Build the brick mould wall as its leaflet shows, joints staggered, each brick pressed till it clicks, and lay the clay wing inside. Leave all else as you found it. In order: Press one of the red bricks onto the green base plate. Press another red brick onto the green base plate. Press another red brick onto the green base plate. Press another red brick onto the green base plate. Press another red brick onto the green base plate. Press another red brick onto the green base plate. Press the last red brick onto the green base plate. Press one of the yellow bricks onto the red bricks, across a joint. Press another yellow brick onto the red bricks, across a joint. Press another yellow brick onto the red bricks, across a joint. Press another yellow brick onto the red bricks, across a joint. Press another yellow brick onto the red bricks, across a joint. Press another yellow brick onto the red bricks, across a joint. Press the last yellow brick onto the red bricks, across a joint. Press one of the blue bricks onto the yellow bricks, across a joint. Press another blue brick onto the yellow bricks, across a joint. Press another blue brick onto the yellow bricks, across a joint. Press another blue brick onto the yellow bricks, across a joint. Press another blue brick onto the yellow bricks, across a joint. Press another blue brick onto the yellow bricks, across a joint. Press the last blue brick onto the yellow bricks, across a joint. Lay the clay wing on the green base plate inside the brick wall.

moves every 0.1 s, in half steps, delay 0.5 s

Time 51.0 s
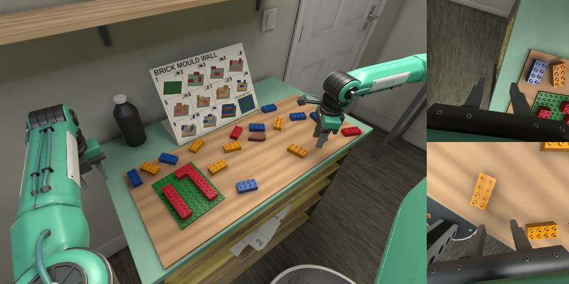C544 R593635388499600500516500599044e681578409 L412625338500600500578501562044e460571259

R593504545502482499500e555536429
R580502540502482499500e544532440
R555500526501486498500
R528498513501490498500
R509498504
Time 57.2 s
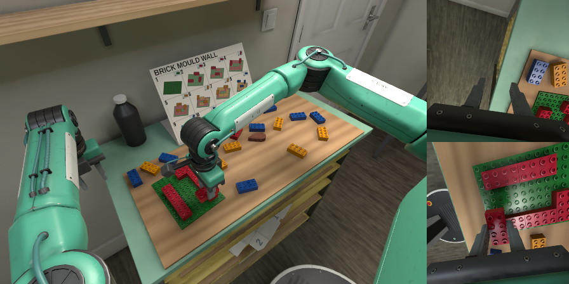C544 R491633335501600500441500581030e568568389 L411625338500600500578501563044e460572259

hold
hold
hold
hold
R504498501
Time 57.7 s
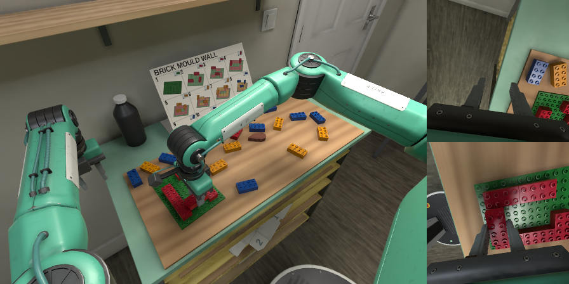C544 R486636333500600501439499579030e562569383 L411625338500600500578501562044e460571259

R507498502
hold
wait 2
R504500501503500495500
R504504501506500490500
R504506501
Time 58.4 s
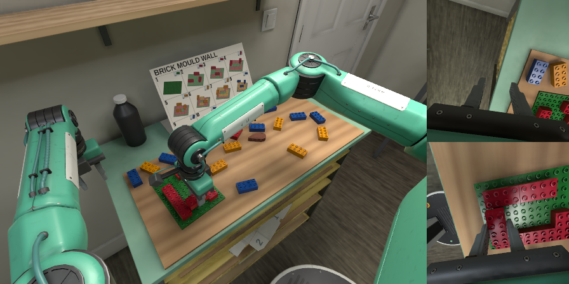C544 R486636333500600501439499579030e563569384 L411625338500600500578501563044e460571259

R502506501501500498500
R502504499
hold
R501502498497500505500
R502506499493500510500
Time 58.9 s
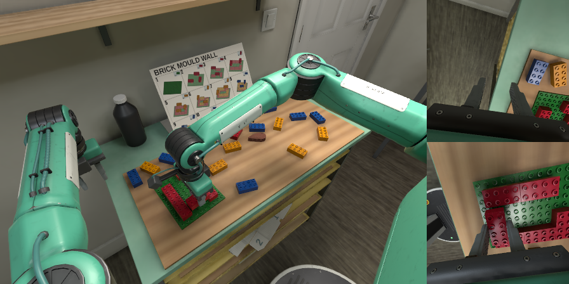C544 R486637333504600503439500579030e561569382 L411625338500600500578501563044e460571259

hold
hold
hold
hold
hold
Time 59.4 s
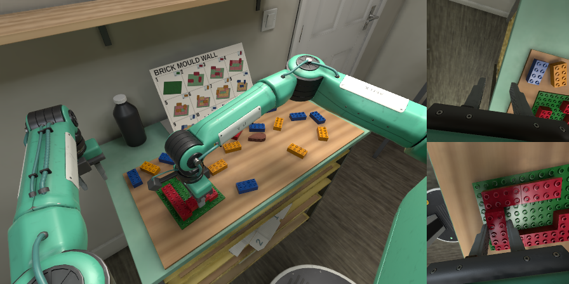C544 R486638333503600502438500579030e561570382 L411625338500600500578500563044e460571259

R504506501
R504514501
R504516501
R502514501
R504522501
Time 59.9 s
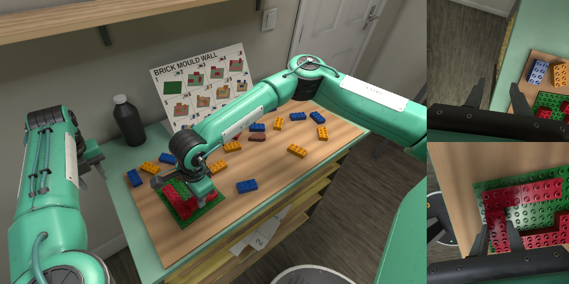C544 R486639333500600500438500579030e562571384 L411625338500600500578500563044e460571259

R504534501
R504540501
hold
R504520501
R504504501
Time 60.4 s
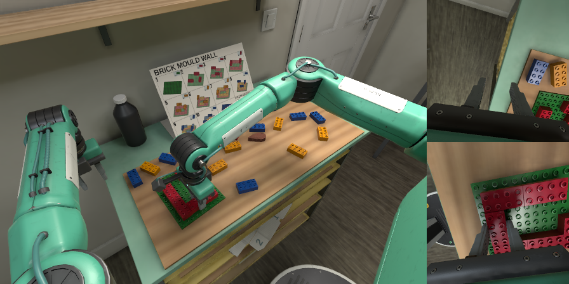C544 R486642333500600500438500579030e562573384 L411625338500600500578501563044e460571259

R504500499
hold
hold
hold
R504500501499500498514
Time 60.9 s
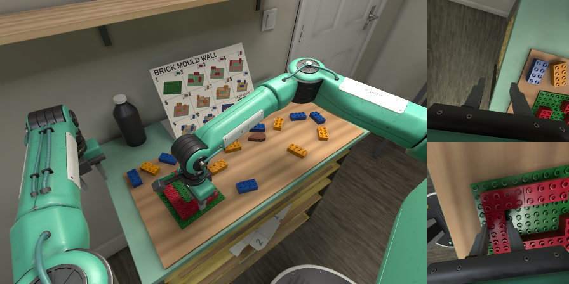C544 R486642333499600500439500579030e562574384 L412626338500600500578501562044e461572259

R504498501
hold
R502494499
R502490499
R502482499
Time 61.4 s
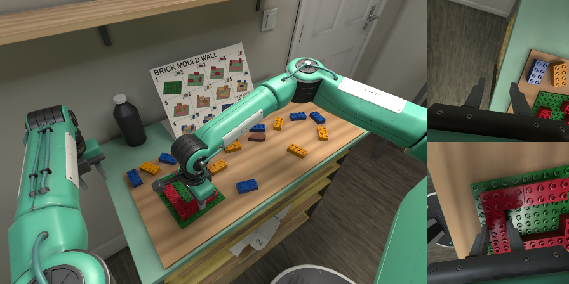C544 R486642333500600500439500579030e562573384 L411625338500600500578501563044e460571259

R504470501
R505462505501498502500
R512468522501494502500
R523484544500490500500
R534494571500486500500
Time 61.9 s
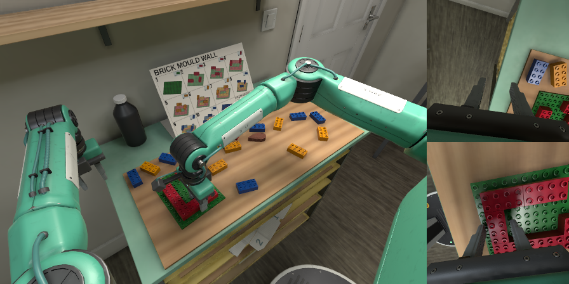C544 R486641333501600500439501579044e562573384 L411625338500600500578501563044e460571259

R542498592500486500500
R547498603500486500500
R550498604500486500500e569502553
R552498604500486500500e572502550
R550498604500486500500e571504545
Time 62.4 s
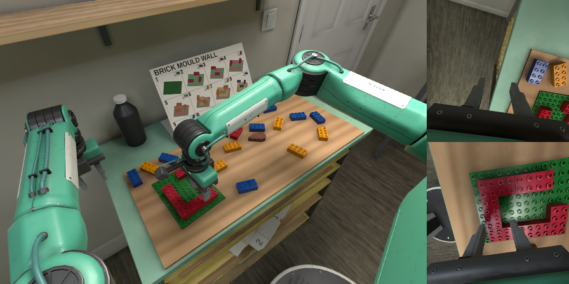C544 R489635339500600500434500575044e566570388 L411625338500600500578500563044e460571259

R550500606500486500500
R548500607502486499500
R550500604502486499500
R549500603500486500500
R549502603500486500500
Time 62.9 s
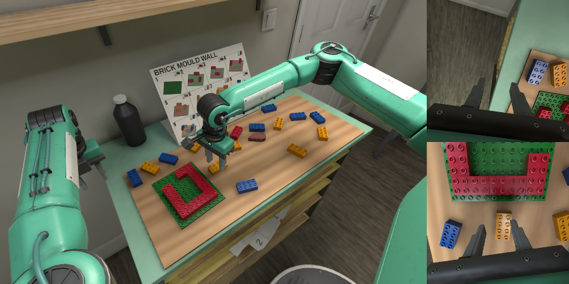C544 R501635366500600500425500566044e584570402 L411625338500600500578501563044e460571259

R547504603500484500500
R543504596502484499500e546508514
R538502583502486499500e538504510
R526500555502490499500e524504506
R516500529500494500500e507504502
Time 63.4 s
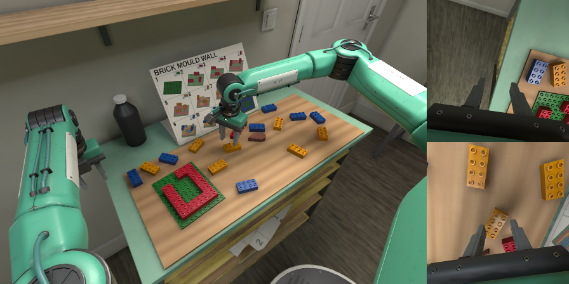C544 R514636394500600500417500556044e603572412 L411625338500600500578501563044e460572259

R507500509500496500500
R502498501
hold
hold
hold
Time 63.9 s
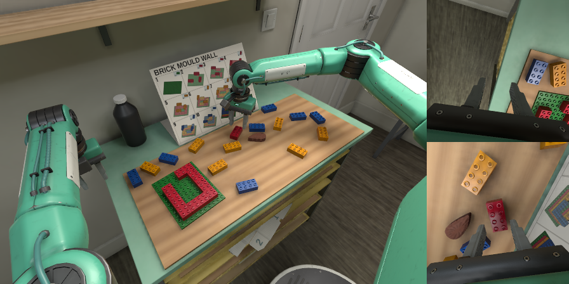C544 R523637415500600500411500545044e615574416 L412625338500600500578501563044e460571259

hold
R499498496
hold
R499498496
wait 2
R501510498
R501522498
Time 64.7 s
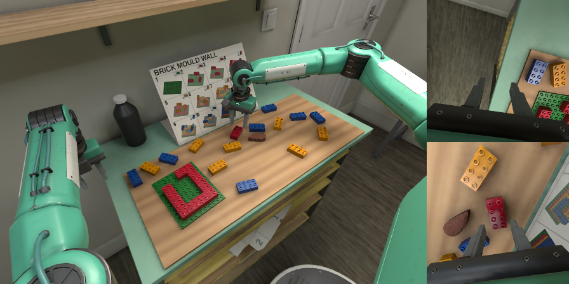C544 R523637415500600500410500545044e616574416 L412625338500600500578501563044e460571259

R502532499500498500500
R500530500
R501520498
R501508498500500500476
R502502499
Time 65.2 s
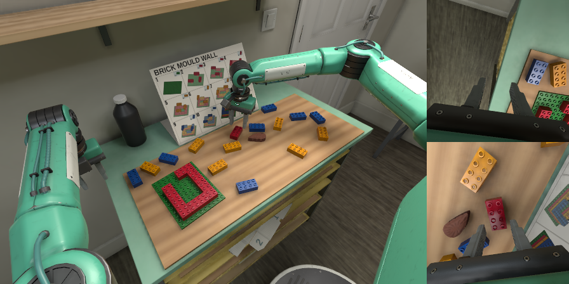C544 R523637415500600500411500545044e616574416 L412625338500600500578501563044e460571259

hold
hold
hold
R499492498
R498480494502502501500
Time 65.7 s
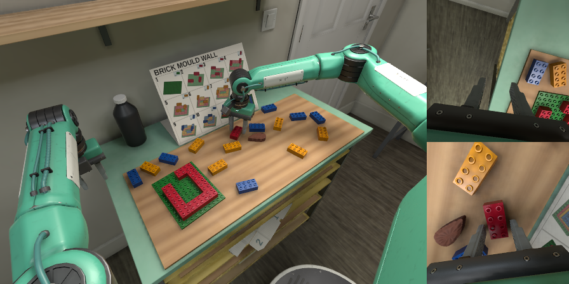C544 R523644415500600500410500544041e615577416 L412625338500600500578501562044e460571259

R487460483501506502500
R473446470500510500500
R453448451499512498500
R439462436500514500500
R430480428500514500500
R430492428500514500500e418490467
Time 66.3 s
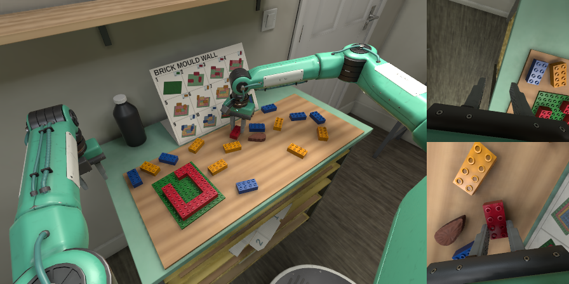C544 R522643415500600500410500544030e615577416 L411625338500600499578501563044e460571259

R430498426500514500500
R430498426501514502500
R430498426501514502500
R430498428501514502500
R430498428500514500500
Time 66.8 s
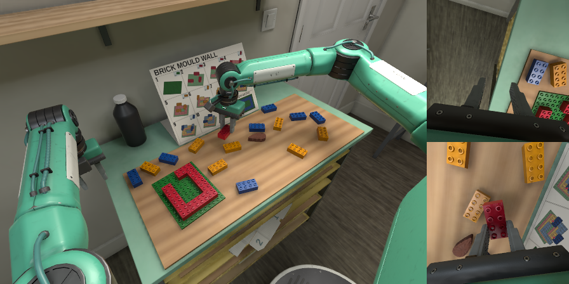C544 R510632402500600500416500554030e602572412 L411625338500600500578501563044e460571259

R430498428500514500500
R430498426501514502500
R432498428501514502500
R433500430501514502500
R436502433501512502500
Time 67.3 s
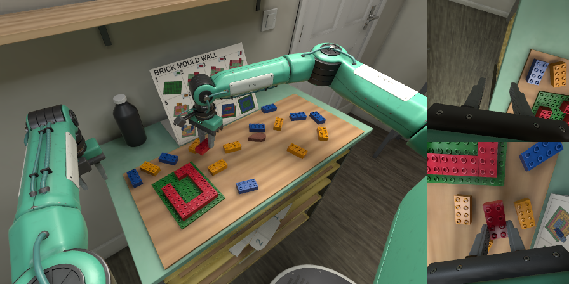C544 R489632381500600500424500565030e578571398 L411625338500600500578501563044e460571259

R448508446501512502500
R465512462501512502500
R482512480
R496508493500504500500
hold
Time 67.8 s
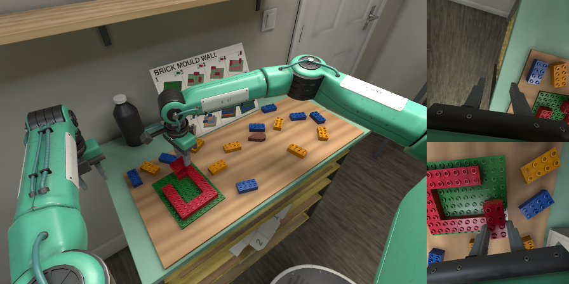C544 R472633364500600500432500574030e562573384 L411625338500600500578501563044e460571259

hold
R504498499
hold
hold
hold
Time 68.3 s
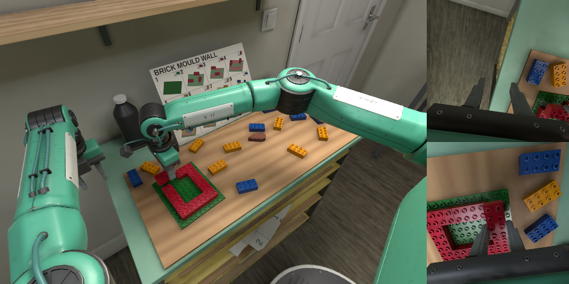C544 R462636355500600500439500579030e554575374 L411625338500600500578501563044e460571259

R504498501
R507498502
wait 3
R502502499498500501500
R502508499
R502516499
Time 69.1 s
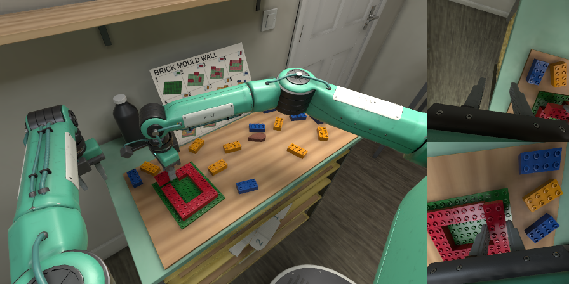C544 R463636355500600500439500579030e554575374 L411625338500600500578501563044e460571259

R504518499
R506516498
R506512498
R506510500
R504512501
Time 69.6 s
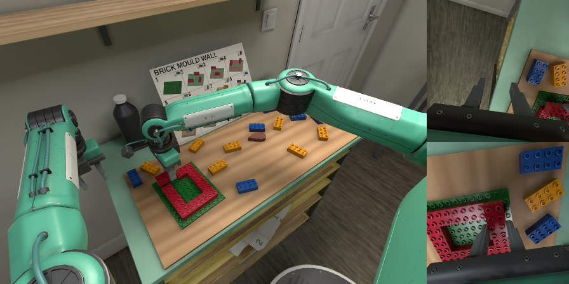C544 R463637356500600500439500579030e554576374 L411625338500600500578501563044e460571259

R504522501502498499500
R504532501503498497500
R504538501503500495500
hold
R504522501501500496500
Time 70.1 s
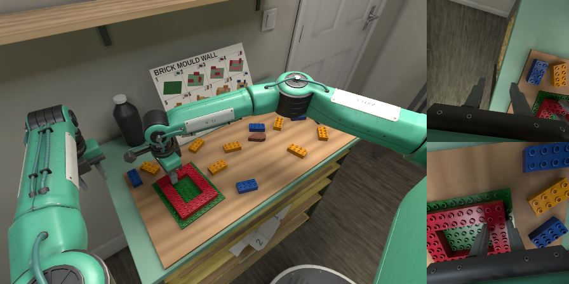C544 R463641355500600500439500579030e554578375 L411625338500600500578501563044e460571259

R504508501498498499500
R504504501
hold
R504504499500500500500
hold
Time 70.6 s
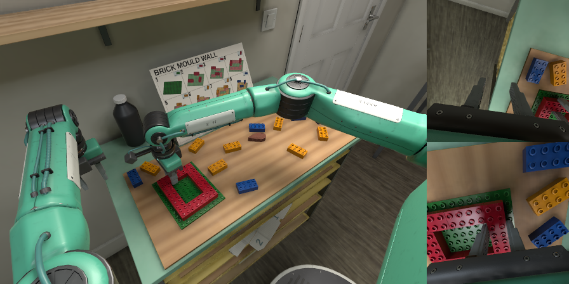C544 R463642355499600500439499579030e554579374 L412625338499600500578501562044e461572259

R504506499
R504518501501500498500
R504532501503500497500
R504536501505500495500
hold
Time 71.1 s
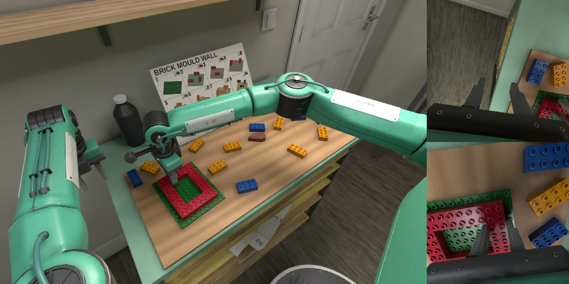C544 R463642355500600499439500579030e554579375 L411625338500600500578501563044e460572259

R504522501501500496500
R504508499498500501500
R504504499
hold
hold
hold
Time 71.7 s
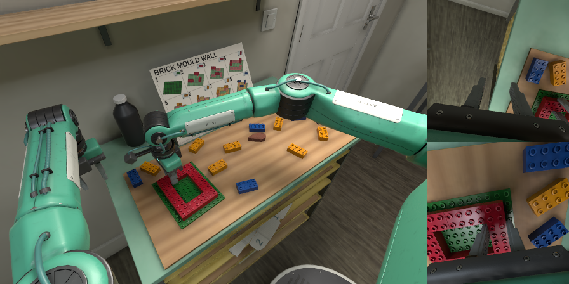C544 R463642355500600501439499579030e554579374 L412625338499600500578501562044e461572259

R504518499499500498500
R506530500501500496500
R506536500503500495500
hold
R504522501499500498500
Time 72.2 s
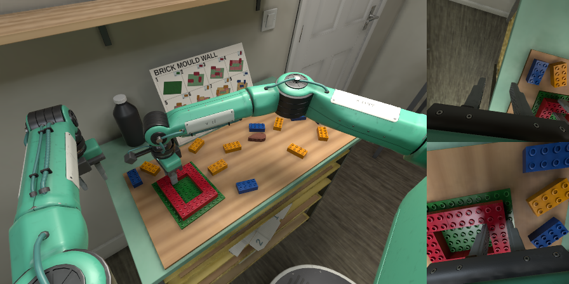C544 R463642355500600500439500579030e554579375 L411625338500600500578501563044e460572259

R504508499498500499500
R504504499
R504502499498500501500
hold
hold
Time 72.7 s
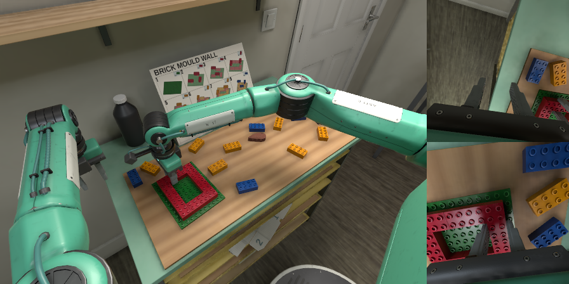C544 R463642355499600501439499579030e554579374 L412625338499600500578501562044e461572259

R506518498499500498500
R506530500503500495500
R506536500
hold
R506522500499500496500
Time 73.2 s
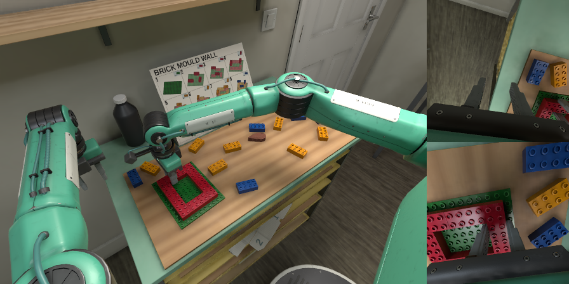C544 R463642355499600500439500579030e554579375 L411625338500600500578501563044e460572259

R504506499498500499500
R504504499
R504502499
hold
hold
